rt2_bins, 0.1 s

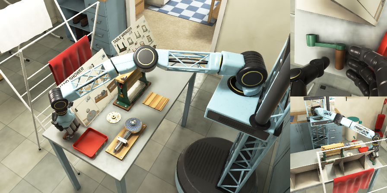R 846 545 51, 12 2 -99, -98 -16 -12, 38, tips 0 -32 176, 30 30 178, 0 29 178, -30 29 178. Camera 64 1009 1160, 34 -60 -73, -87 -49 0

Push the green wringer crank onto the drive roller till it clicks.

0 129 128 124 128 128 128 203 128 120 130 128 132 130 128 131 129 128 131 129
